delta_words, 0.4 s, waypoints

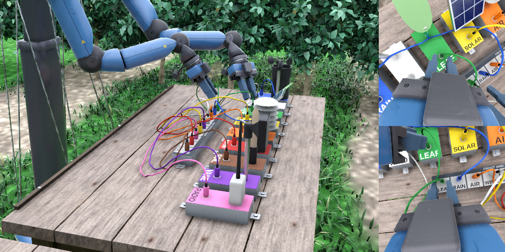R 91 483 1691, 56 81 -16, -28 0 -96, 24. L 231 488 1697, 28 82 -50, -87 0 -49, 24. Base. Camera 582, 0 34 94, 100 -1 0

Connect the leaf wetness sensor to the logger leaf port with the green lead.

R left 34 up 80 away 10 tipaway 0 open 16 L left 23 up 81 away 22 tipaway 0 open 16 B500500500
